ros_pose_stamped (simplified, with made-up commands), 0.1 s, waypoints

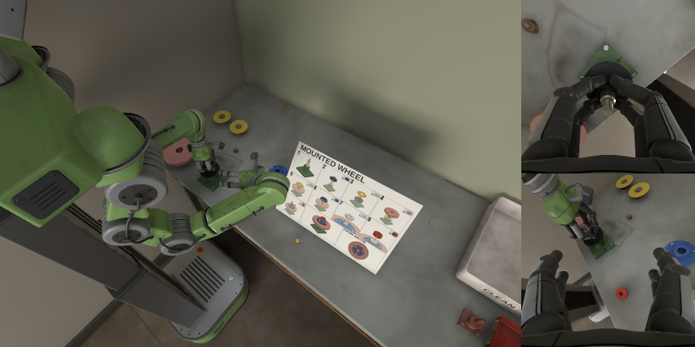R 362 -154 189, 17 76 -62, 82 -46 -33, 126, tips 18 -74 147, 18 74 147, -18 74 147, -18 -74 147. L 353 40 91, 0 0 -100, -76 -64 0, 3, tips 19 9 145, 18 -10 146, -18 -10 146, -18 10 146. Base. Camera 21 -627 1017, 38 42 -82, 65 -76 -8
right_pose: {position: {x: 0.3625, y: -0.1537, z: 0.1891}, orientation: {x: -0.810, y: -0.395, z: -0.271, w: 0.338}}
right_gripper: {position: 0.1261}
right_thumb: {thumb_x: 0.0184, thumb_y: -0.0738, thumb_z: 0.1467}
right_index: {index_x: 0.0184, index_y: 0.0736, index_z: 0.1467}
right_middle: {middle_x: -0.0184, middle_y: 0.0736, middle_z: 0.1467}
right_ring: {ring_x: -0.0184, ring_y: -0.0736, ring_z: 0.1467}
left_pose: {position: {x: 0.3527, y: 0.0399, z: 0.0913}, orientation: {x: 0.907, y: -0.422, z: 0.001, w: 0.000}}
left_gripper: {position: 0.0034}
left_thumb: {thumb_x: 0.0189, thumb_y: 0.0091, thumb_z: 0.1451}
left_index: {index_x: 0.0184, index_y: -0.0103, index_z: 0.1456}
left_middle: {middle_x: -0.0184, middle_y: -0.0104, middle_z: 0.1456}
left_ring: {ring_x: -0.0184, ring_y: 0.0095, ring_z: 0.1457}
base: {forward: 0.0000, left: 0.0000, turn_left: 0.000}

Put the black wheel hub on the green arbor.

right_pose: {position: {x: 0.3632, y: -0.1540, z: 0.1896}, orientation: {x: -0.810, y: -0.396, z: -0.271, w: 0.338}}
left_pose: {position: {x: 0.3525, y: 0.0396, z: 0.0861}, orientation: {x: 0.910, y: -0.415, z: 0.001, w: 0.000}}
left_gripper: {position: 0.0000}
left_thumb: {thumb_x: 0.0179, thumb_y: 0.0021, thumb_z: 0.1421}
left_index: {index_x: 0.0194, index_y: 0.0018, index_z: 0.1405}
left_middle: {middle_x: -0.0174, middle_y: 0.0007, middle_z: 0.1415}
left_ring: {ring_x: -0.0174, ring_y: -0.0025, ring_z: 0.1407}
base: {forward: -0.0005, left: 0.0000, turn_left: 0.000}
